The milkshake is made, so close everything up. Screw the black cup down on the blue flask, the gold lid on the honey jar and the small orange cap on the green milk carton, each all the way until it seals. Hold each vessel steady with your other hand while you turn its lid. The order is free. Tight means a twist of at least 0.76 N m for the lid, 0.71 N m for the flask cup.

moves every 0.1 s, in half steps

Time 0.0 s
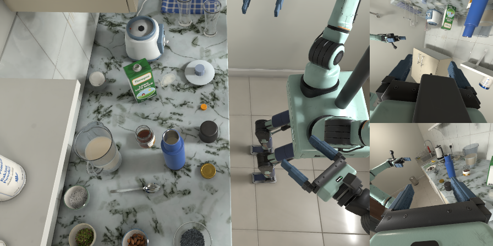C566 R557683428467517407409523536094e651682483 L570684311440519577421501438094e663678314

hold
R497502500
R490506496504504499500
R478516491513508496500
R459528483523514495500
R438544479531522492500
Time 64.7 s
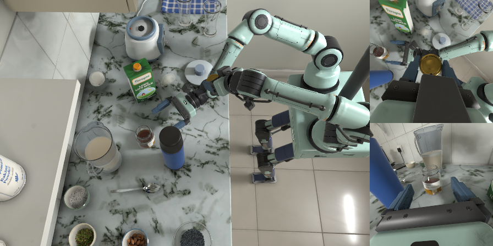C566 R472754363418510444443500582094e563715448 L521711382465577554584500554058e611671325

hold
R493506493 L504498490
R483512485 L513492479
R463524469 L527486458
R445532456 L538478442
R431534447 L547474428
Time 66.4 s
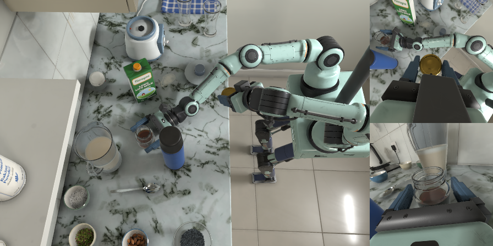C566 R451761348418510443443500582094e557738425 L531704365465577554584500554058e625669321

R500500500500500500460
R500500500500500500460
R500500500500500500490
R500500500500500500490
R500500500500500500490
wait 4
R500494500
R504488502
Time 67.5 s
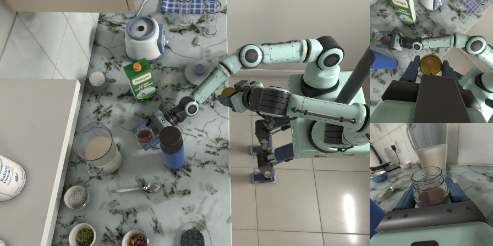C566 R451761348418510443443500582073e557738425 L531704365465577554584500554058e625669321

R511472506
R524456513500502500500
R543442528500504500500
R567436541500508500500e525376556
R593438560500512500500e539358567
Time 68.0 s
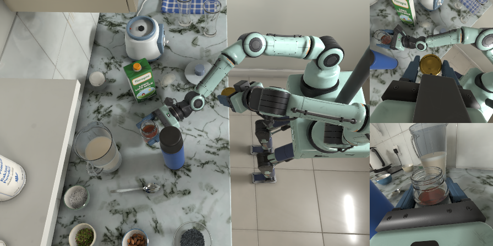C566 R458753352417510445445500583073e559727431 L531704365465577554584500554058e625669321

R616444575500516500500e553352571
R629454584500520500500
R638460587500522500500
R641464587500522500500
R644464587500522500500
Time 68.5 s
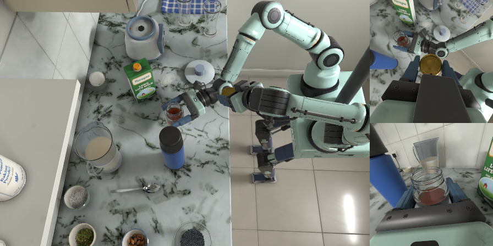C566 R482745366411510455455500589073e570701443 L531704365465577554584500554058e625669321

R644464584500522500500
R639464580500520500500
R624468570500518500500 L494504508
R606474559500516500500 L487508521
R580480543500512500500 L473516542
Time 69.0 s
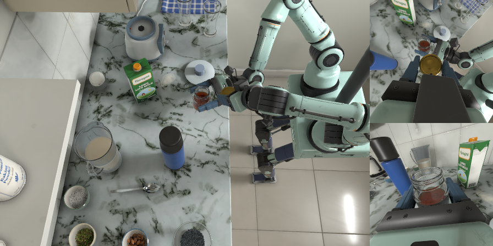C566 R504739379407510466465500594073e585686451 L531705366465577554584500554058e624669321

R554486531500510500500 L460524563
R534490518 L450532578
L444540583
L451544577
L460548563
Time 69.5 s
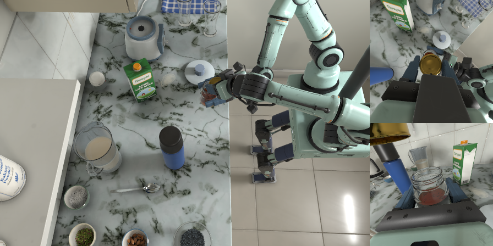C566 R511738383405510470470500595073e590682452 L522712380466577554584500554058e613670324

L471550547
L478550535
L484542524
L491532517
hold
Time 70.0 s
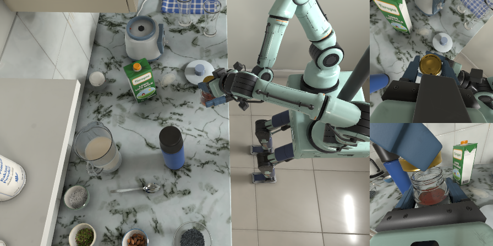C566 R511737383405510470470500595073e590682452 L518720386465577554584500554058e607672326

L498510504
hold
hold
hold
L500500500
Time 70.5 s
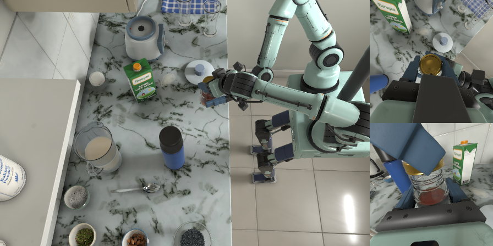C566 R511737383405510470470500595073e590682452 L518720387465577554584500554058e607672326

hold
L500502500
L500506500
L500510497
L500512497
L500512497
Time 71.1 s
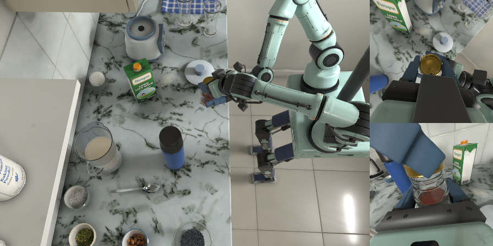C566 R511737383405510470470500595073e590682452 L518721387465577554584500554058e607672326

L500512497
L500510500
L499510501
L500508500
L500506497
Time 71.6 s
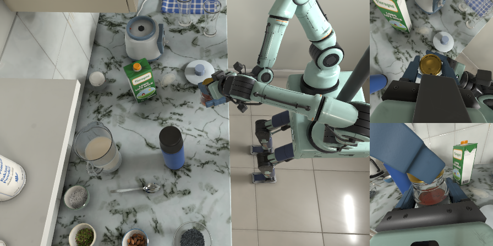C566 R511737383405510470470500595073e590682452 L517723386465577554584500554058e607672326

L503506497
L504506499
L503508500
L500510500
hold
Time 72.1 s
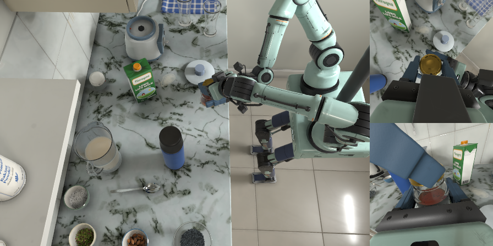C566 R512737383405510470469500595073e590682452 L518725386465577554584500554058e607672326

R499500501
hold
hold
L500502500500500500519
hold
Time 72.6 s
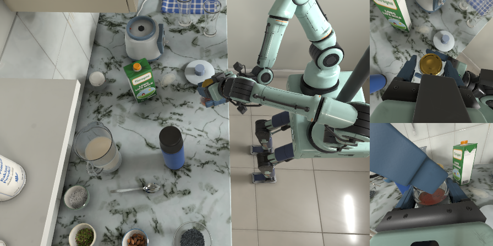C566 R511738383405510470470500595073e589682452 L518725386465577554584500554077e607672326

hold
hold
L500500500499496496500
L500500500499486487500
L501500499497468470500
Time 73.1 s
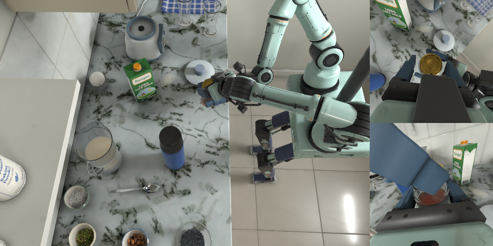C566 R511738383405510470470500595073e589682452 L517725386466578553582498557077e606672326

L501500499493442449500
L503502497488418432500
L503502497482396423500
L502502496481382425500
L503500497483376433500
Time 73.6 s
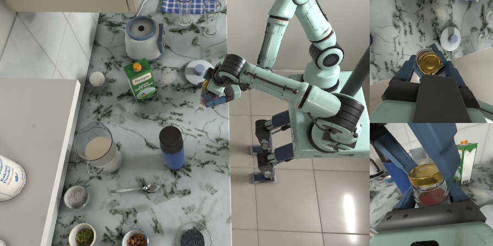C566 R511738383405510470470500595073e589682452 L518726386480593530534478591077e598674333

L503502497487370443500
L503502497490362452500
L503504497491356459500
L501504499491350464500
L501504499489352469500
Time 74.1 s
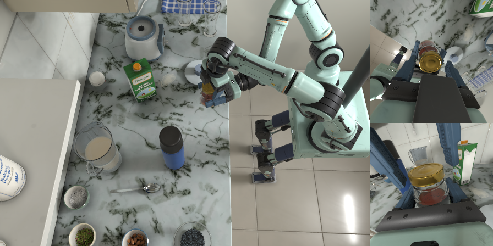C566 R511738383405510470470500595073e589682452 L518726385492599511444487582077e590677344

L501504499488358476500
L503504500488376481500
L501504501488400487500
L501502501492430491500
L500502500494458494500
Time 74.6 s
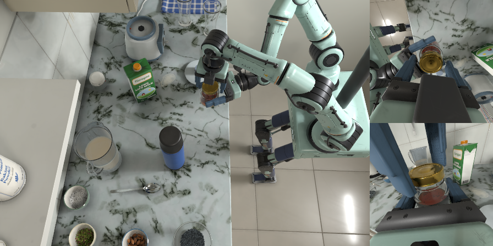C566 R511738383405510470470500595073e589682452 L519727385499600501404499527077e586680352

L500500500497480497460
L500500500499492499460
L500500500500498500460
L500500500500500500490
L500500500500500500490
L500500500500500500490
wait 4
L500500500500514500500
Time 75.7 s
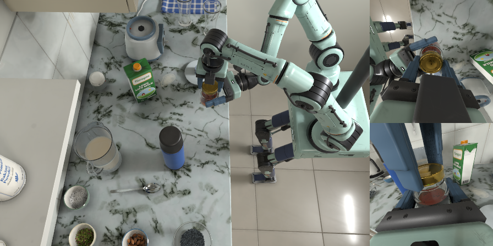C566 R511738383405510470469501595073e590682452 L518727385500600500402500521058e585681353

L500502500500540500500
L500504500500572500500
L500506500500602500500
L500506500500622500500
L500506500500632500500
